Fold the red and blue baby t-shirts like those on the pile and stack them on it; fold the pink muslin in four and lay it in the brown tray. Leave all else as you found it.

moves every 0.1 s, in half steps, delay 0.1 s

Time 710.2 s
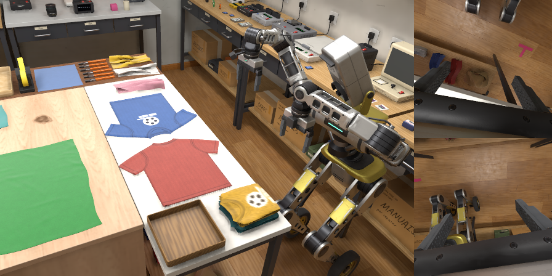C536 R551683604500600500444500583110e592653658 L590702524500600500556500417110e640658473

hold
R500496500 L500496500
R500486500e500486500 L500486500e500486500
R500472500e500472500 L500472500e500470500
R500460500e500460500 L500460500e500460500
R500452500e501456498 L500452500e499456502
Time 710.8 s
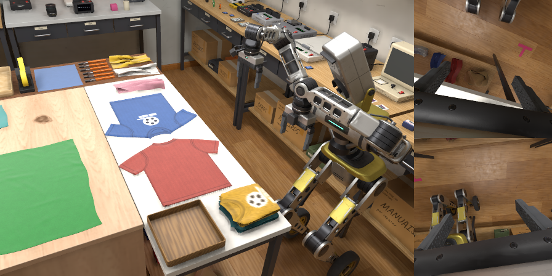C536 R551678604500600500444500583110e592647658 L590696524500600500556500417110e641652473

R500448500e502454497 L500448500e501456503
R500454500e501458498 L500454500e501458503
R500460500e500460500 L500460500e500460500
R500462500e499460502 L500462500e500460500
R500460500e500460500 L500460500e500460500
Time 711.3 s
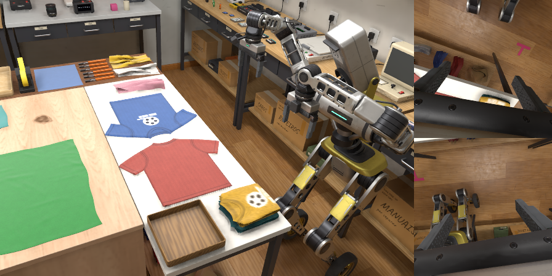C536 R551665604500600500444500583110e593635657 L590684524500600500556500417110e641641474

R500464500e499462502 L500464500e500462500
R500462500e500460500 L500462500e500462500
R500462500e500460500 L500462500e500462500
R500460500e500460500 L500460500e500460500
R500460500e499460502 L500460500e500460500
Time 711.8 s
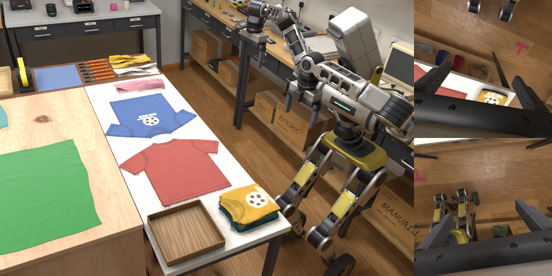C536 R551656604500600500444500583110e593627657 L590674524500600500556500417110e641632474

R500462500e499460502 L500464500e498460499
R500472500e498464506 L500472500e499462497
R500486500e500480504 L500486500
L500496500
hold
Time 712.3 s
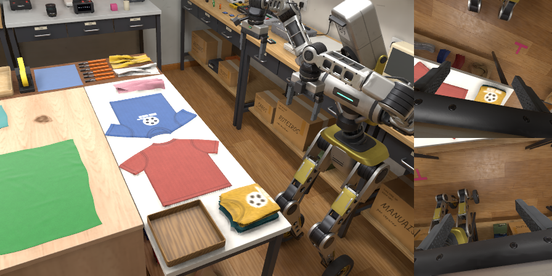C536 R551649604500600500444500583110e592618658 L590667524500600500556500417110e640623473

hold
hold
hold
B501500497
B503500491
B505500482
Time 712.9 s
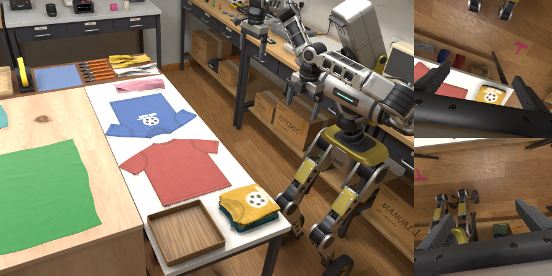C536 R551649604500600500444500583110e593618658 L590667524500600500556500417110e640623473

B508500472
R499500502 B511500462
R499500502 L499500502 B514499454
B516499447
R501500503 B517499440
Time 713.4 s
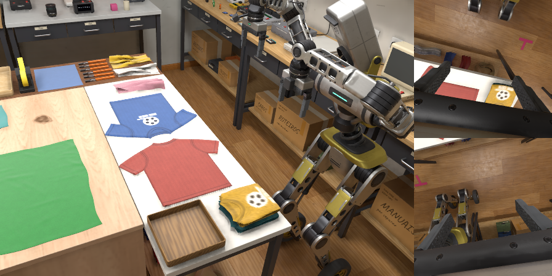C536 R552648614500600500454500589110e599618663 L581667530500600500546500411110e625623474

B519499434
B521499429
B522498425
L499500502 B523498421
B523498419
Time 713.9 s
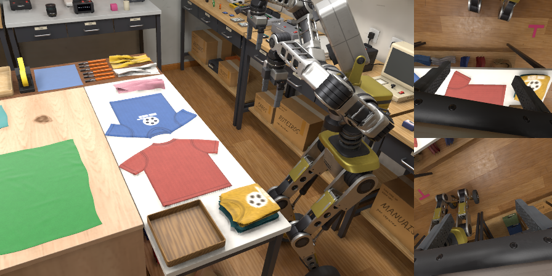C536 R558648639500600500481500598110e620618673 L563667550500600500519500402110e585623485

B523498419
B523498420
B523499421
B522499423
B521499427
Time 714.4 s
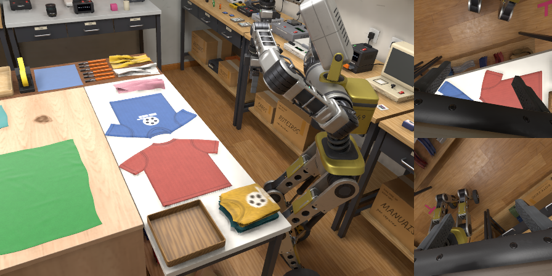C536 R573649661500600500511500599110e641618676 L550667576500600500489500401110e552623507

B520499432
B519499437
B517499444
B514499451
B511499460
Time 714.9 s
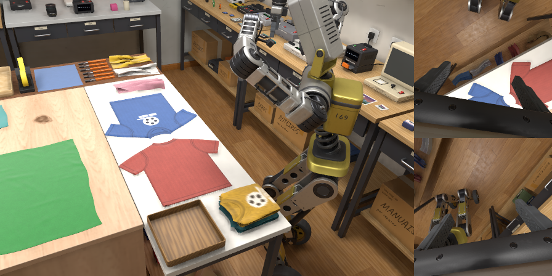C536 R588649676500600500535500594110e657618673 L546667598500600500465500406110e532623529

L499500497 B509500468
R498500499 B507500477
B504500486
R498500499 B502500497
B503500511
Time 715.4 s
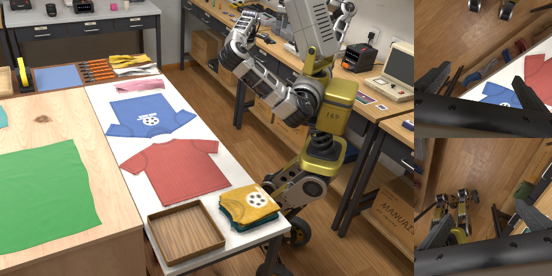C536 R595649680500600500543500590110e662618672 L545667606500600500457500410110e527623537

R498498499 B507500527
L497500498 B512500542
R496500500 B516501554
B519501563
B520501569
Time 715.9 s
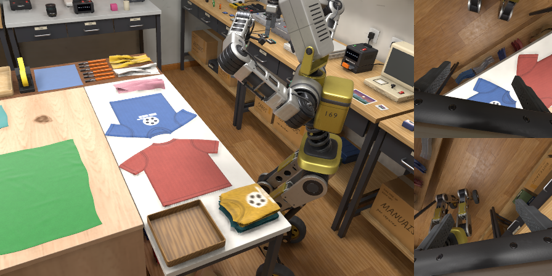C536 R574648677500600500530500595110e637618679 L535667597500600500470500405110e527623524

B520501570
R500500500 B519501566
B517501558
B513501547
B509501533
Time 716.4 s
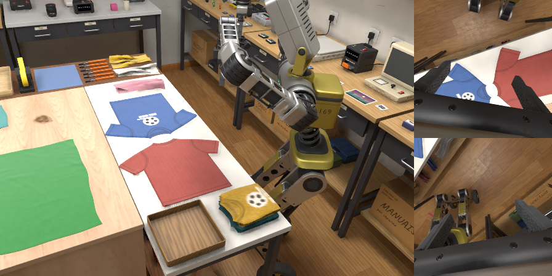C536 R541648667500600500508500600110e607617683 L522667580500600500492500400110e529623509

B505500517
R503500502
L501500503 B500500501
B500500502
B501500505
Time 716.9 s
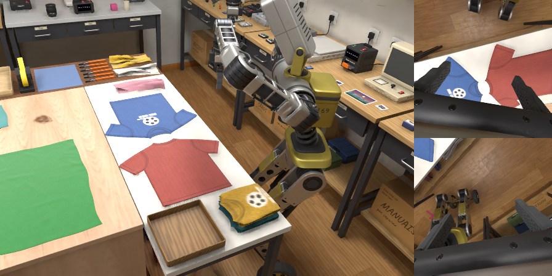C536 R533648663500600500502500600110e597618683 L519667575500600500499500400110e531623504

B502500507
B503500508
B503500509
B503500510
B503500511
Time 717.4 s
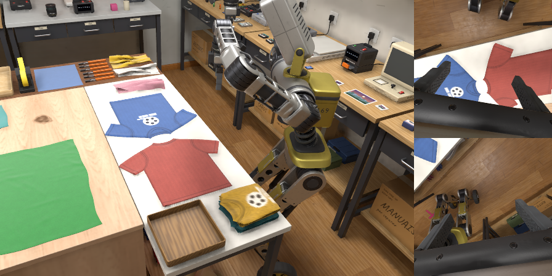C536 R529648661500600500499500600110e593618683 L518667573500600500501500400110e531623503

B504500513
B504500514
B504500515
B504500515
B505500516
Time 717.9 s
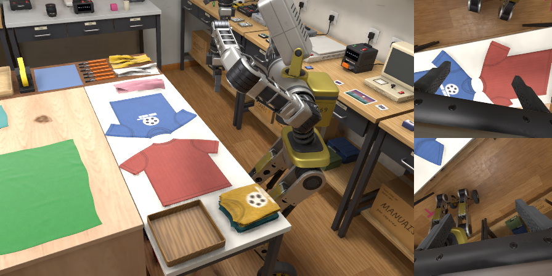C536 R523648657500600500494500600110e586618682 L516667568500600500506500400110e533623499

B505500517
B505500517
B505500517
B505500517
B505500518
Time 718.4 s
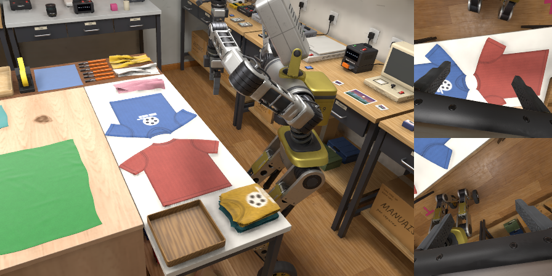C536 R515648652500600500488500599110e576618681 L513667563500600500512500401110e535623495

B505501518
B505501517
B505500517
B505500517
B505500516
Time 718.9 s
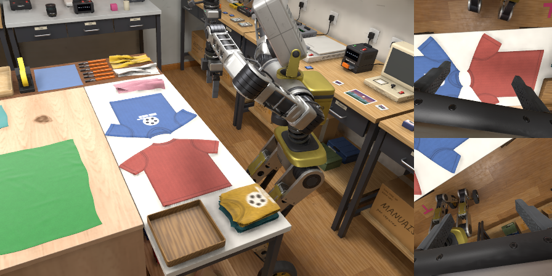C536 R507648645500600500481500598110e566618679 L511667556500600500519500402110e537623490

B504500515
B504500514
B504500513
B503500512
B503500511
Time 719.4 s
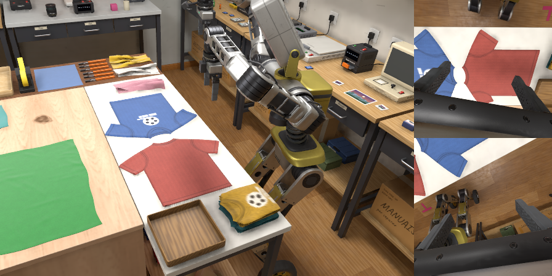C536 R501648640500600500476500597110e558618676 L510667551500600500524500403110e539623486

B503500510
B503500508
B502500507
B501500506
B501500504
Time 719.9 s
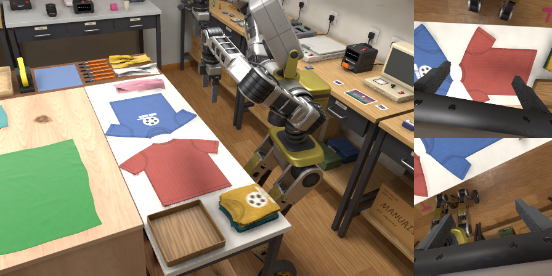C536 R496648636500600500472500596110e552618674 L509667548500600500528500404110e541623484

B501500502
hold
hold
hold
hold
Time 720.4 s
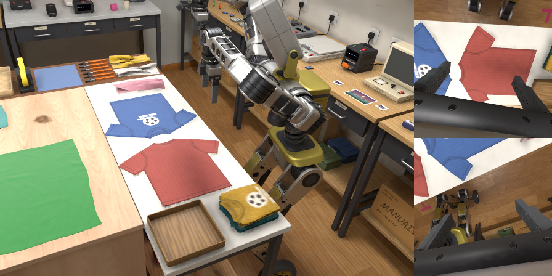C536 R496648635500600500472500596110e551618674 L509667547500600500529500404110e541623484

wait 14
B500500505
B500500519
B500500537
R499500497 L499500497 B500500550
B500500553
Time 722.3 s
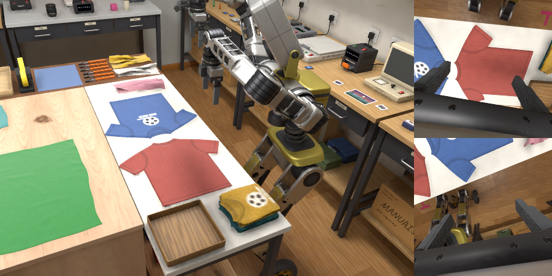C536 R491648628500600500465500593110e541618670 L511667541500600500536500407110e550623479

B500500545
R500500500 B500500529
hold
R501500503 L501500503
hold
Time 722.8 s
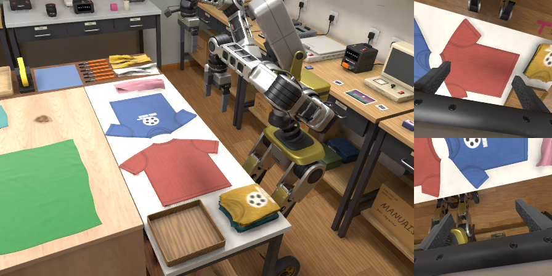C536 R485648615500600500454500589110e532618665 L515667532500600500546500411110e558623476

hold
hold
L506520487499500502493
L512540474497500505482
L517556463497500508500
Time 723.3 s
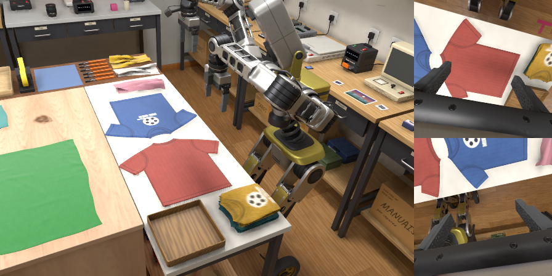C536 R485648616500600500454500589110e532618665 L515669531500600500546500411103e559623475

L518564457496500509487
L521572452495500508500
L524578449495502508487e533528452
L523582446495502511500e536532452
L523582446495500511488e536534454
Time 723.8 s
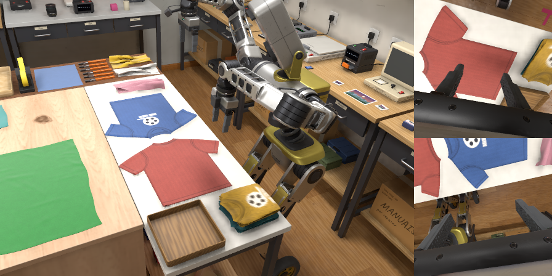C536 R485648616500600500454500589110e532618665 L520687519491600496545500411066e565631462

L523580446494500510500
L524578449494500510489
L521574452494500510500
L519568455495500508493
L518558461497502508500
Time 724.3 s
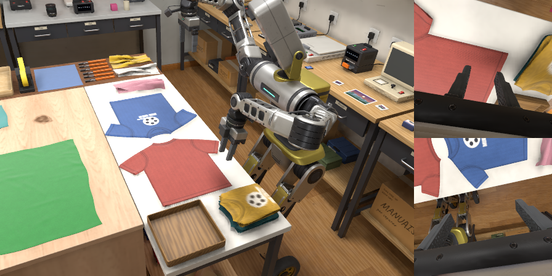C536 R485648616500600500454500589110e532618665 L526708505481598490545500411043e575641451

L515546469498502506500
L509526482498500503500
hold
L500500500
hold
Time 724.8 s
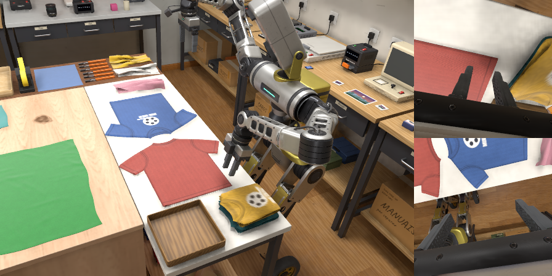C536 R485648616500600500454500589110e532618665 L529718499477597489544500410036e580647446

hold
R499502502
R498506506498504499500
R497510512496508500500
R495516518493512500500
R495526523491514499500e505528525
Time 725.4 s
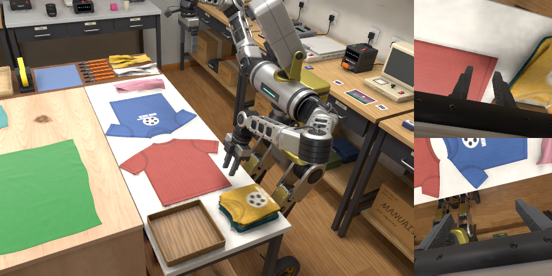C536 R485650617500600499457501590110e532619666 L529718499477597489545500410036e580647446

R494534525491518496500e506532528
R491540525489520495500e502542530
R490548522486520496500e498552532
R490556515485520493500
R491564506485520490500
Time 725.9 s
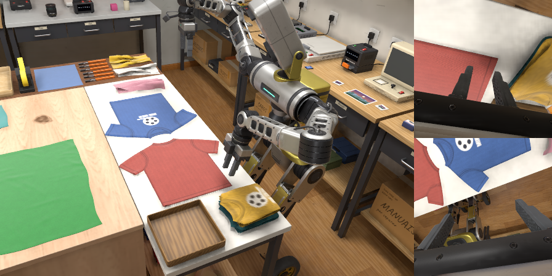C536 R483659624502599488473512595110e533630674 L529718499477597489545500410036e580647446

R492570495485518490500e483576527
R494572480483516489500e475580520
R498574463484512488500e469578511
R499572447486508489500e458576499
R502568430488504490500e452576493
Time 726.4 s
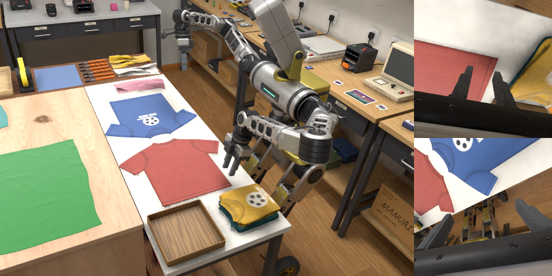C536 R481680619510595471491530595110e525654680 L529718499477597489545500410036e580647446

R508564417490498489500e445570479
R515554407494494491500e438562467
R522546400496492495500e432556458
R529538395498490499500e431538448
R536530395502486501500e431516441 L500502500
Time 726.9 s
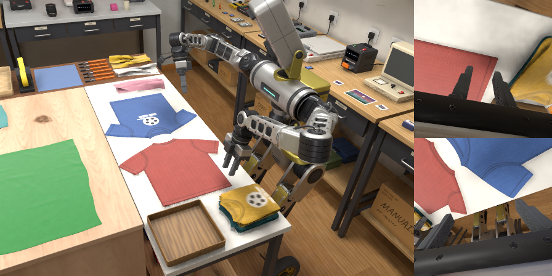C536 R485696594518592465490537592110e508670670 L529718499477597489545500410036e580647446

R541524403505484503500e435500439
R546520413507484507500e439490432
R550518423508484510500e446480432
R549518434510484514500e451472433
R546518447512484515500e459466434 Le500504500
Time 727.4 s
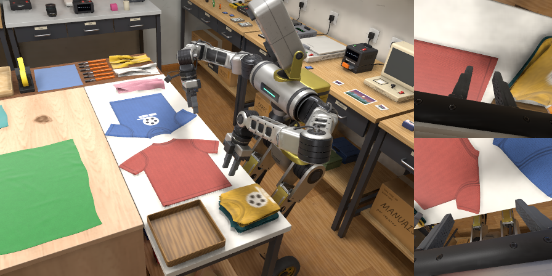C536 R495701572517595473476531592110e494668656 L529718499477597489545500411036e580647446

R540518459511486516500e469458437
R534516469513488518500e475454443
R529516481513490518500e481456448
R523516486511492516500e488458452
R517514492509494515500e493460460 Le501492503
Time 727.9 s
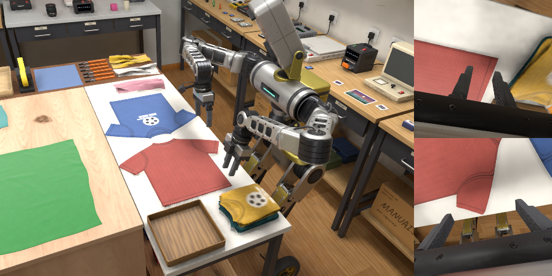C536 R506707561503599488460513591110e485655636 L529719499477597489545500410036e580648446

R511512498509494515500e497464465
R507508500509496513500e498470470
R506506502506498509500e501474477
R503506502503498507500
hold
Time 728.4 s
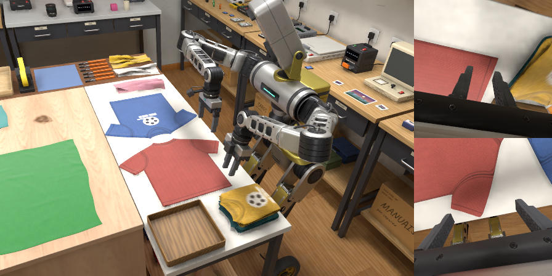C536 R509709560492600495456501590110e485648629 L529718499477597489545500410036e580646447

hold
hold
R512512489501510503480 L498502499
R525526480500520504460 L497504498501500498500
R531536475498526506460e493494436 L495510497502500497500
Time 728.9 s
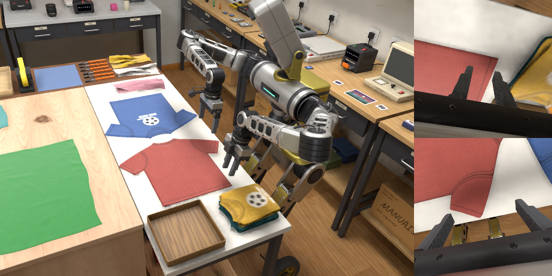C536 R511712559489599496460500592089e484648623 L529719499477597489545500410036e580647447

R530544476497530508461e495498430 L497516498502500494500
R525548480497530508500e494512435 L498522499502500494500
R518550487498528506496 L498528499502500497500
R510548492499520502500 L498532499
R505540496500512500500 L500532500
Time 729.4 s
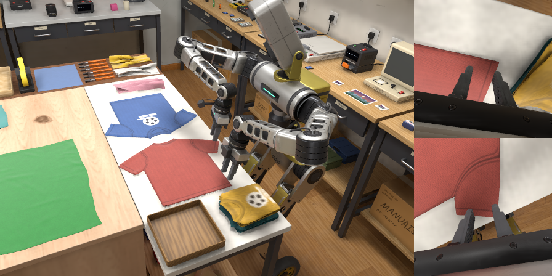C536 R517724554482598498485499599032e482651608 L528725498481598490545500410036e578650447

R501524498 L500522500
L500508500
hold
hold
R500500500 L500500500
R500502500 L500502500
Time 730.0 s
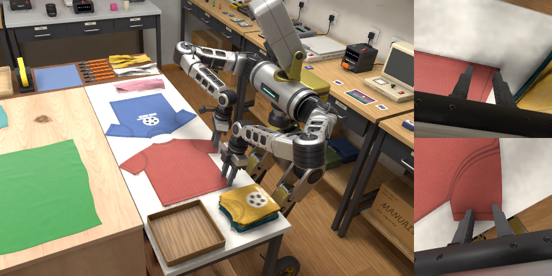C536 R517728554483598499488499599032e482653606 L528728498481598490545500411036e577652447

R499504502
R499506502 L500504500
hold
L498502499
hold
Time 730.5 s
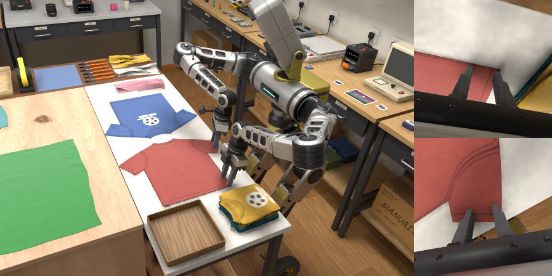C536 R517729554483598499488499599032e482654607 L528729498481598490545500411036e577652447

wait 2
L500502500
R500502500 L500504500
L500504500
R500502500 L500504500
R498502499 L498506499500500500497
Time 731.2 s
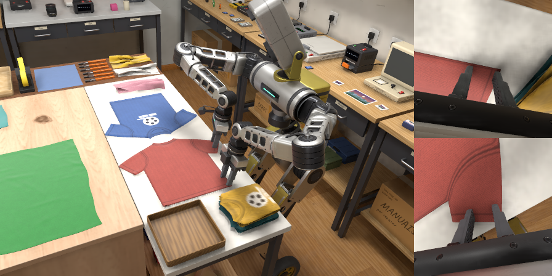C536 R517729554483598499488499599032e482654607 L528730498481598490545500410036e577653447

L498506499500500500508
R500502500
R500504500
hold
hold
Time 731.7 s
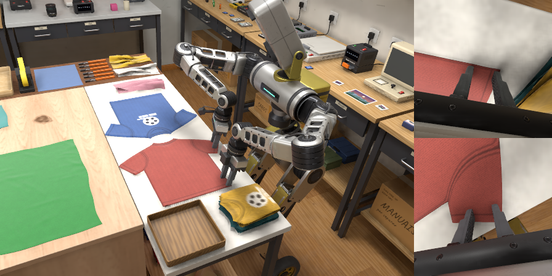C536 R517730554482598499488499599032e482654606 L528730498481598490545500411034e576653447

R500502500 L500504500
R500504500
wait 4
R500504500500500500496 L500504500501500498496
L499506502
R499504502500500500495 L498504503500500500492
L498504503
R499504502500500500495 L498504503500500500495
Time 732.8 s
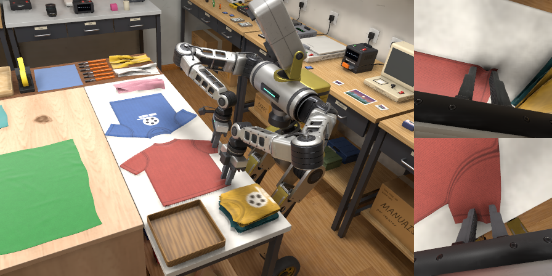C536 R517730554482598498488500599023e482654607 L528730498481598490545499411025e576653447

L498506503
R500504500502500501496 L498506503502500501495
L498504503
R497506501501500498496 L498506503501500498495
hold
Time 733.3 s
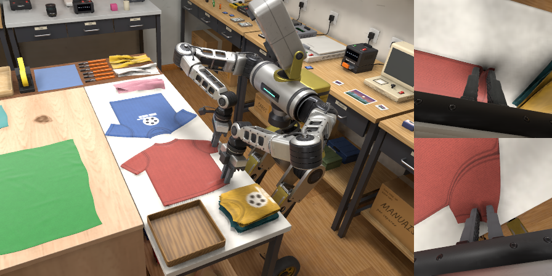C536 R517730554482598498488500599010e482654607 L527730499481598490544500410010e575653447

R499504502500502500497 L498504503500500500497
hold
R499504502502500501495 L500506504
L500506504
hold
